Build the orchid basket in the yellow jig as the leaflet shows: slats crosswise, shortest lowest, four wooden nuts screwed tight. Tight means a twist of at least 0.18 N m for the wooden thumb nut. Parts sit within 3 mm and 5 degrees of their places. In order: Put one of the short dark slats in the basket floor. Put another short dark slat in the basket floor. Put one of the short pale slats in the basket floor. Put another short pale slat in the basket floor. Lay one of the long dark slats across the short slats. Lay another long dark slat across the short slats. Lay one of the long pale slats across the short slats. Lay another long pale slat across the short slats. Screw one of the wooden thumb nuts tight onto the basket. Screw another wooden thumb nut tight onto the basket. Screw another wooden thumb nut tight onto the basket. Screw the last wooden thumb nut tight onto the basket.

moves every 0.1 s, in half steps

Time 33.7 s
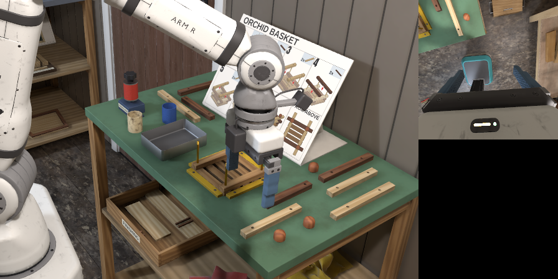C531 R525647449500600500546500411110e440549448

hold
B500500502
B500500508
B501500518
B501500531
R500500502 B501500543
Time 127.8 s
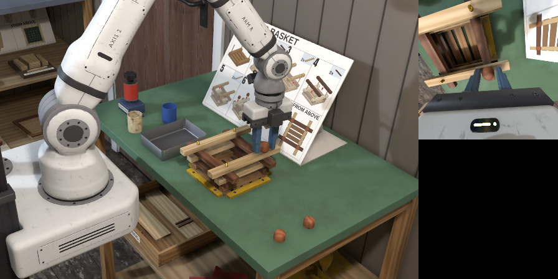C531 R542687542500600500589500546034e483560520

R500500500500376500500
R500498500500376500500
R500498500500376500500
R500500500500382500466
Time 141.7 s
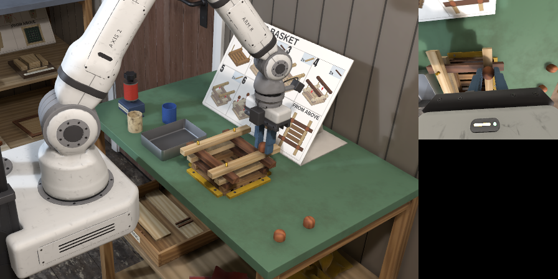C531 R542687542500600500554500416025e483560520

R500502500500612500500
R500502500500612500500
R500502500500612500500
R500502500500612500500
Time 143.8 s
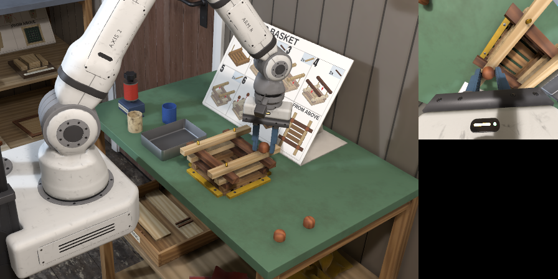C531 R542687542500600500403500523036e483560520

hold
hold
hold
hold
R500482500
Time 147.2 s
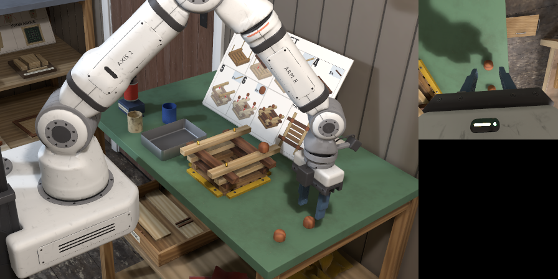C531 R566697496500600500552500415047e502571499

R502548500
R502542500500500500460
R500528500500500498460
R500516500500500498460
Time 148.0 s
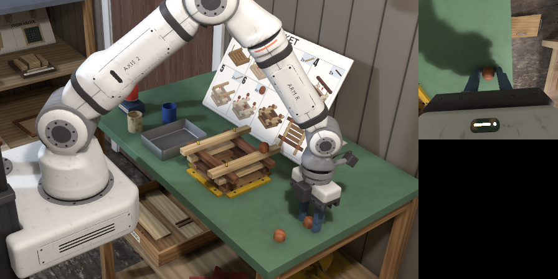C531 R566707496501600500552500415032e507576498

hold
R500500500500500500500
hold
hold
R498480500500490500500
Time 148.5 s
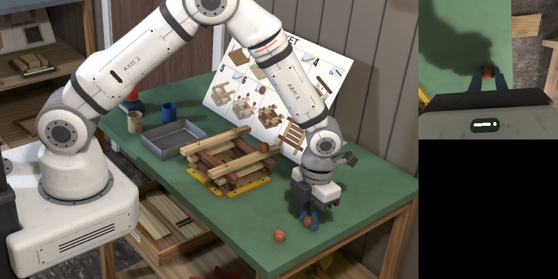C531 R566707496500600500553500415025e507576498

R492460501500476500500
R476440502500456500500
R458434504500440500500
R444434507500426500500
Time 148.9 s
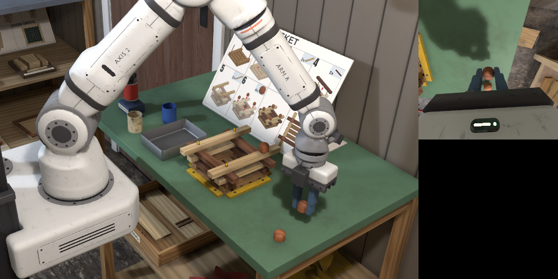C531 R561696496501600500574500433025e498568499

R433442512500420502500
R427454519500416502500
R426464523500416502500
R428470527500414502500
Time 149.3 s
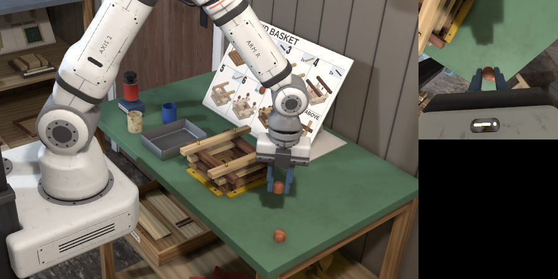C531 R547686500500600500599500486025e484558501

R428476530500414500500
R431482538500416500500
R433486542500416502500
R438490546500414502500
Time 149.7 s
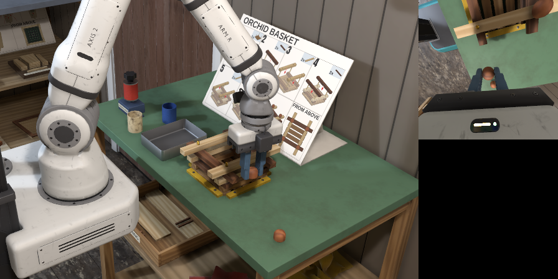C531 R532682507500600499589500546025e471553504

R440492550502414502500
R445494553502416502500
R451498555500416500500
R459504554500418500500
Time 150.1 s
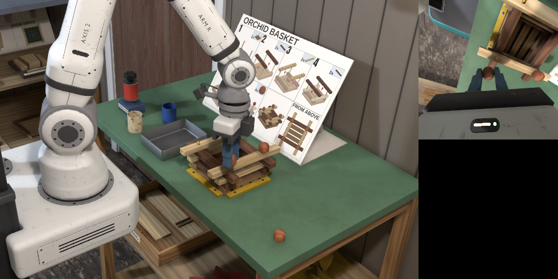C531 R520681519501600499538500592025e462550507

R464506547502422502500
R477508532502438502500
R487508517502454500500
R495504509500476500500
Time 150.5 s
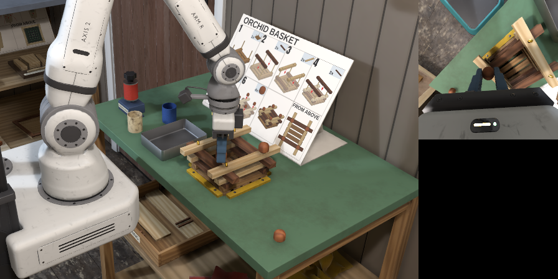C531 R515682525500600500498500600025e461549509

R498502502500492500500
R500500500
hold
R502500500
R510500499
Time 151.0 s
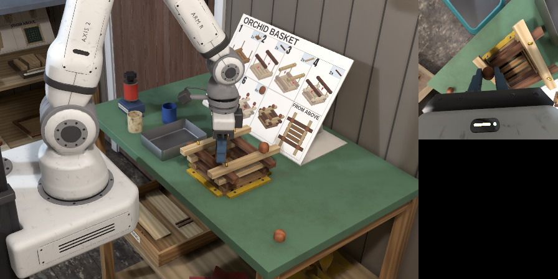C531 R515682525500600500497500600025e461549509

R520502498
R520506498
R514510499
R506510499
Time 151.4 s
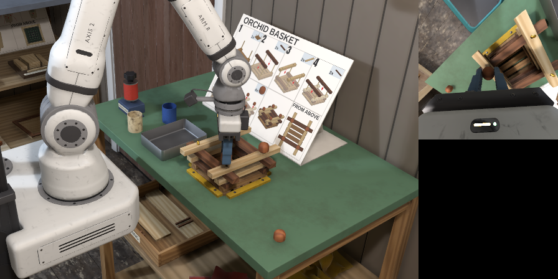C531 R519684525500600500497500600025e464550510

R502512500
R500514500
R500514500
R500508500
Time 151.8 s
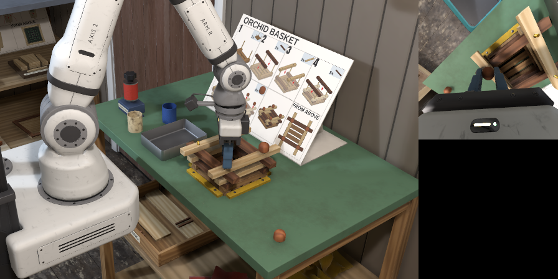C531 R519686525500600500497500600025e467551511

hold
hold
R500504500500550500500
R500504500500600500500
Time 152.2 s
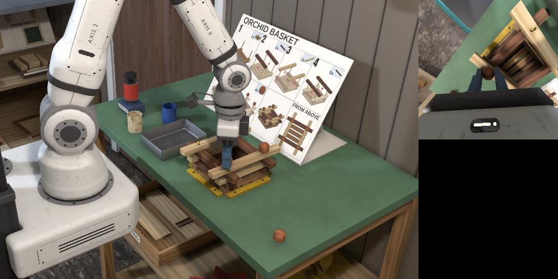C531 R519686525500600500509500600025e467551511

R500504500500622500500
R500504500500624500500
R500504500500626500500
R500504500500626500500
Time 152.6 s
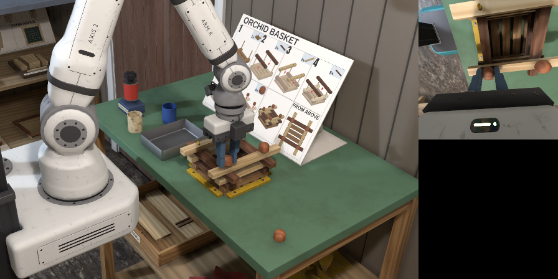C531 R519686525500600500588500547025e467551511

R500504500500626500500
R500504500500626500500
R500504500498626500500
R500504500498626500500
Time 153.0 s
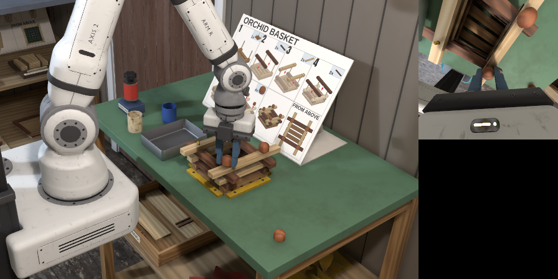C531 R519686525500600500592500460025e467551511

R500504500500626500500
R500504500500626500500
R500504500500626500500
R500504500500626500500
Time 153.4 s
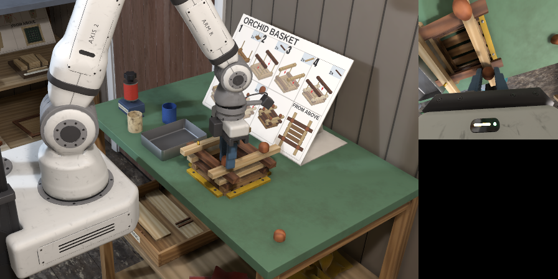C531 R519686525500600500537500407025e467551511

R500504500500628500500
R500504500500628500500
R500504500500626498500
R500504500498626500500
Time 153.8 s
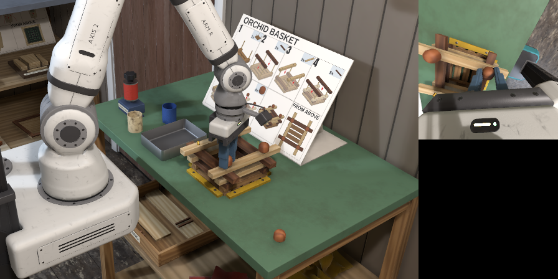C531 R519686525500600500450500413025e467551511

R500504500500626500500
R498504500500626500500
R500504500500626500500
R500504502500626500500
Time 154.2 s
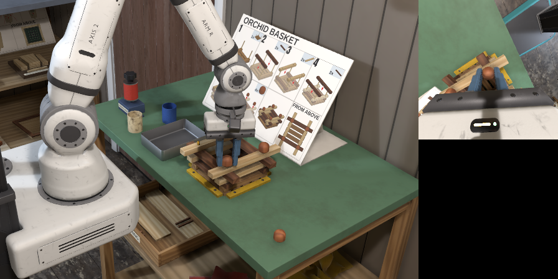C531 R519686525500600500400500496025e467551511

R500504502500626500500
R500504502500626500500
R500504502498626500500
R500506502498618500510
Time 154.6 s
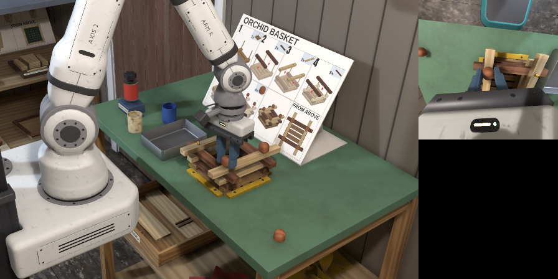C531 R519686525500600500434500575025e467551511

R500504502500576500509
R500504500500530498500
hold
R500502500500502500500
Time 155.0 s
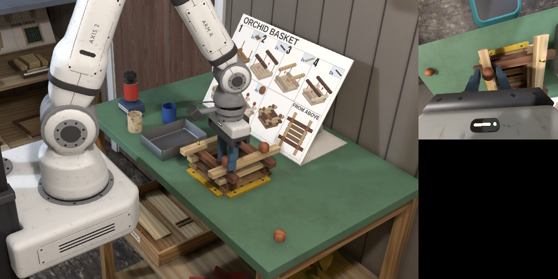C531 R519687525500600500453500588034e467552511

R500500500
hold
hold
hold
R500500500500450500500
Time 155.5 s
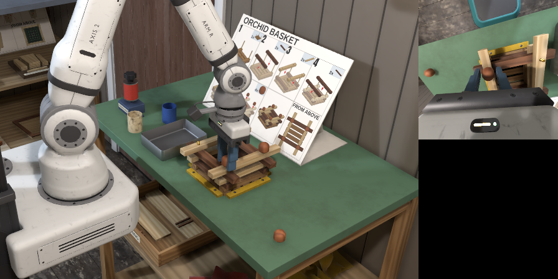C531 R519687525500600500454500589034e468552511

R500500500500400500500
R500498500500376500500
R500498500500376500500
R500500500500374502500
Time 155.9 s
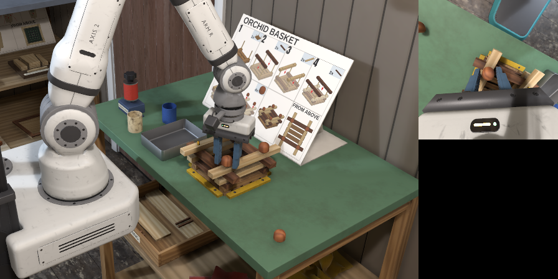C531 R519687525500600500404500530034e467552511

R500500500500374502500
R500500500500376500500
R500498500502376500500
R500498500500376502500
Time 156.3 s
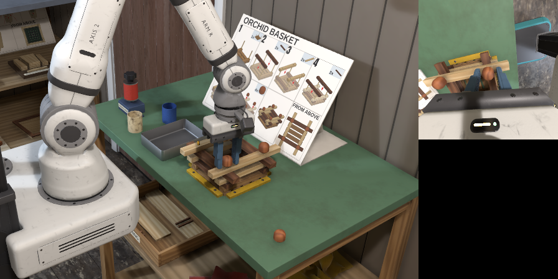C531 R519687525500600500418500443034e467552511

R500500500500376502500
R500500500500374500500
R500500500500374500500
R500498500500376500500
